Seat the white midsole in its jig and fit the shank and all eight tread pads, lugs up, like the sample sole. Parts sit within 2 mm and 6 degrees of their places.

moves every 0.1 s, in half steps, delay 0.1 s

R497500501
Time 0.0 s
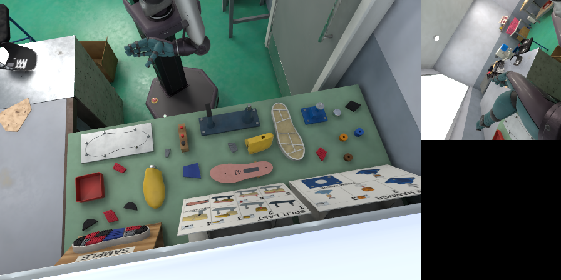C569 R428700408433486427426508567096t515488623i521606624m504606625r487607622l472604602e463628454

Rm500498500
Ri498500500m500481499r500489501l500498501
Ri496500500m500456485r500458494l502476507
Ri495500500m502444462r502436467l506446496
Ri496500500m502457456r503447447l507438468
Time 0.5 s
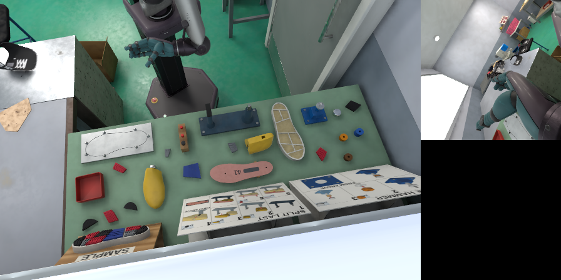C569 R428700408433486427426508567081t515488623i518606624m504563611r488565615l474579609e463628454

Rm502481467r502475452l504460454
Rm501495486
Rm500498493l501500483
Rt500501500i500499500m500500495r500500498l501500495
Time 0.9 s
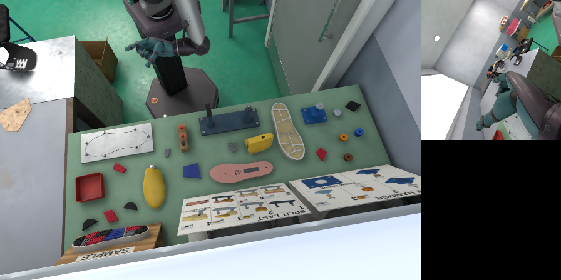C569 R428700408433486427426508567072t515488623i515605624m506543578r490540567l478539563e463628454

R503510499498500493500l501499497
R512528496497502484500l500500498
R528556493494506470500
R544582491493508457500
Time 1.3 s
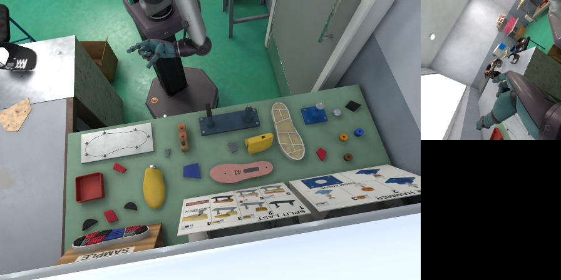C569 R430704407431490428428515567070t515489623i515604624m506544574r490540567l478539560e464629453

R563604491491510445500
R581618494490514436500
R597624498489516432500
R606622501490520430500
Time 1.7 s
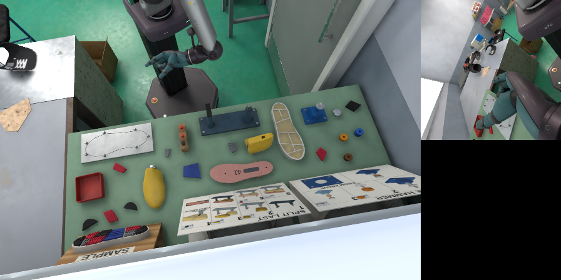C569 R443724406426511434443542571070t515489623i515604624m506544574r490540567l478539560e468633448

R616616505491522433500
R623608507491524433500
R630600512492526435500
R636592514494528436500
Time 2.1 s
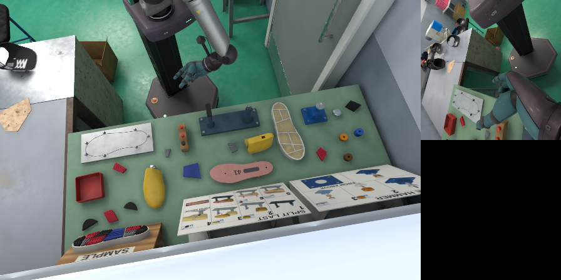C569 R464745408427537443474563574070t515489623i515604624m506544574r490540567l478539560e471638443

R639582516495530438500
R644574515495530438500
R649564517496532441500
R654554517498534442500
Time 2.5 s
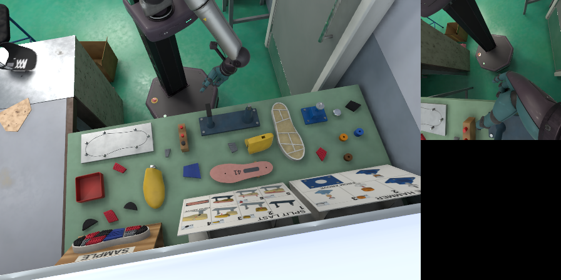C569 R489760411434560454511567573070t515489623i515604624m506544574r490540567l478539560e473644439

R656542516500538442500
R659534514503540441500
R660522511505542442500
R661512509504542444500
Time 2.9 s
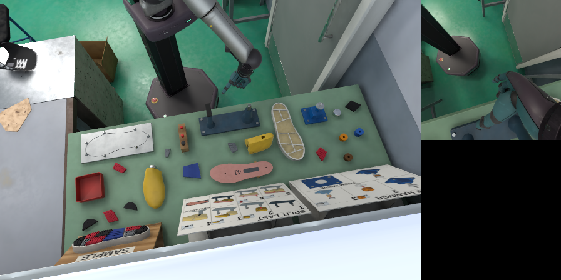C569 R518767415449580469548557567070t515489623i515604624m506544574r490540567l478539560e475649435

R662500505506546445500
R662490501508548445500
R660480495512550445500
R655470490514552445500
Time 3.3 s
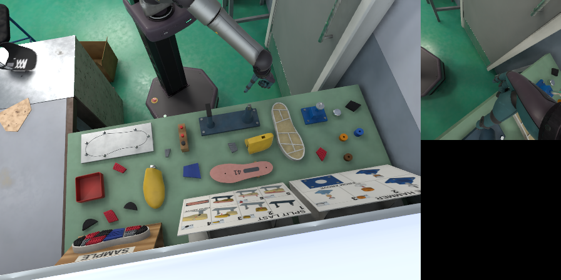C569 R547767416470594484580533550070t515489623i515604624m506544574r490540567l478539560e477655431

R640464484514548450500
R620462481512544457500
R592466483511536466500
R565472486507526475500
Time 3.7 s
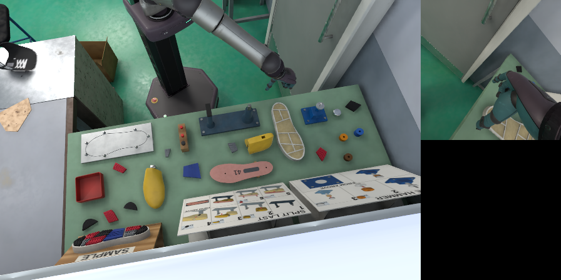C569 R570762414493600497596508528070t515489623i515604624m506544574r490540567l478539560e478660428

R538482491506516483500
hold
hold
hold
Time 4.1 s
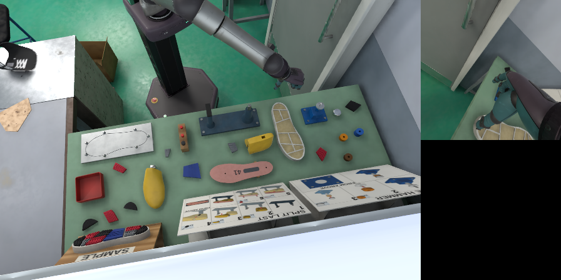C569 R576760413500600500598500521070t515489623i515604624m506544574r490540567l478539560e478662427

hold
hold
hold
R496498500
R494496500
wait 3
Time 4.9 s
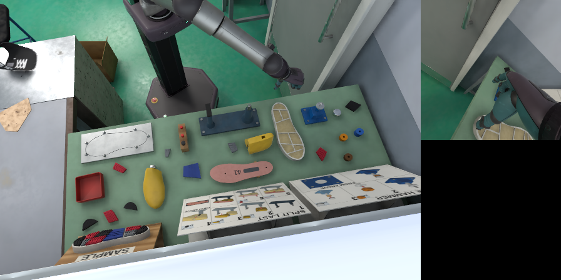C569 R575759413500600500598500521070t515489623i515604624m506544574r490540567l478539560e477662427

R497498501
B501499500
B507494500
B517485500
R496500494500500500500 B528476500
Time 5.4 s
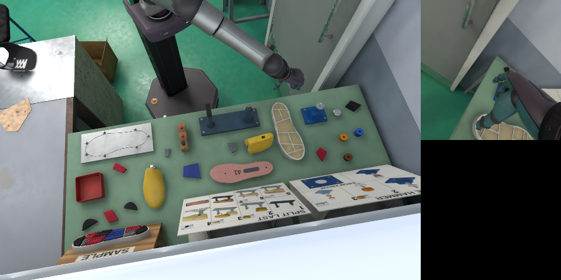C569 R575759409500600500598500522070t515489623i515604624m506544574r490540567l478539560e477662423

R496500494 B537469500
B543464500
B545462500
B543464499
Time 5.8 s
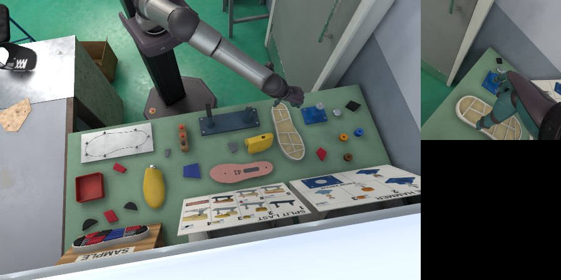C569 R573760385500600500598500521070t515489623i515604624m506544574r490540567l478539560e475662399

B537468499
B530475500
B520483500
R499498504 B508493500
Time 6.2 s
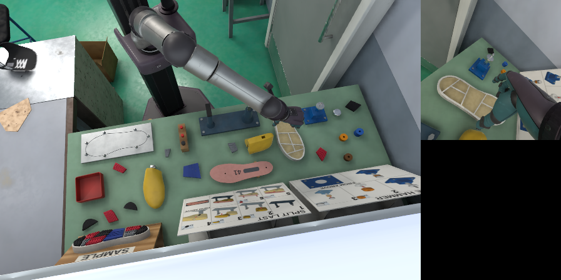C569 R571759366500600500598500521070t515489623i515604624m506544574r490540567l478539560e473661382

hold
hold
hold
hold
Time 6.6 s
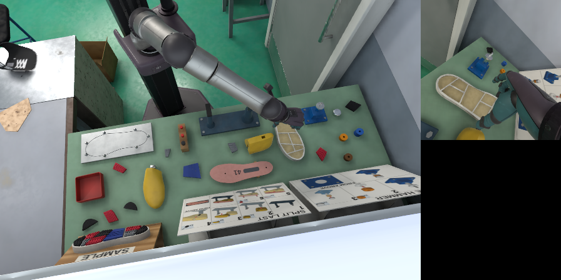C569 R571759367500600500598500521070t515489623i515604624m506544574r490540567l478539560e473661382

hold
hold
hold
hold
hold
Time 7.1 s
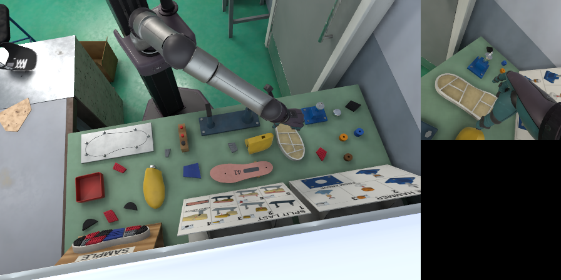C569 R571760367500600500598500521070t515489623i515604624m506544574r490540567l478539560e473662382

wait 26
R500514500
R502532501
R506556500
R508566501
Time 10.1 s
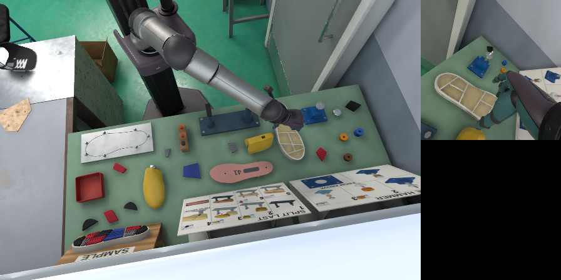C569 R571763367500600500598500521070t515489623i515604624m506544574r490540567l478539560e474665381

R508560501
R506544502
R502524501
hold
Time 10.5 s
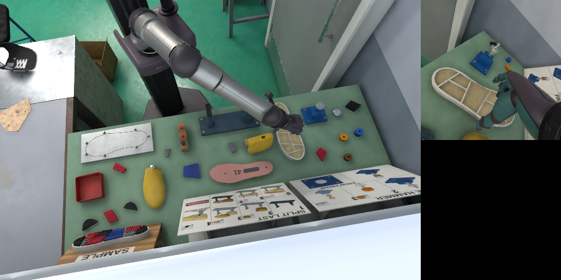C569 R573773367500600500598500521070t515489623i515604624m506544574r490540567l478539560e477671379

hold
hold
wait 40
R496518500
R496538499
